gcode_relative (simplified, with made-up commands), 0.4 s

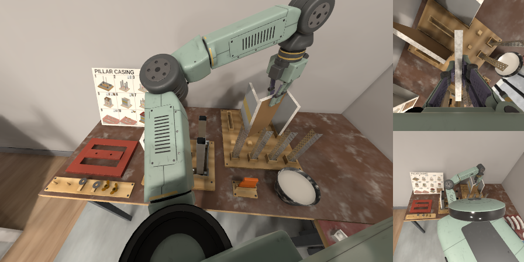R 555 -421 248, 4 -14 -99, -98 -20 -1, 12. Base. Head -17 47. Camera 232 -24 528, 65 -20 -73, -30 -95 0

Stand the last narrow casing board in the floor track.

G91 G1 X16.8 Y75.1 Z0.5 A0.2 B-0.1 C-33.9 S8.4
